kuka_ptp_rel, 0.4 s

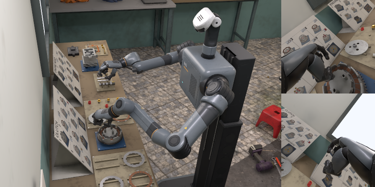R joints -32 55 9 129 19 -14 35, 514 -373 200, 65 12 -75, 74 11 66, 14, tips 17 26 108, 26 67 109, 6 44 75, -13 40 67. L joints 48 35 -67 106 22 -56 60, 571 -63 95, 10 -15 -98, -88 45 -16, 14, tips 17 -26 108, 26 -67 110, 6 -44 75, -13 -40 67. Torso joints 707. Base. Camera 731 1221 1154, -23 -80 -55, -97 25 4

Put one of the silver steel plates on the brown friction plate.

R: PTP_REL {A1 -0.02, A2 0.03, A3 -0.01, A4 -0.11, A5 0.06, A6 0.14, A7 -0.02}
R: GRIP(14.1)
L: PTP_REL {A1 -4.44, A2 10.78, A3 3.75, A4 5.72, A5 -0.20, A6 -1.06, A7 3.05}
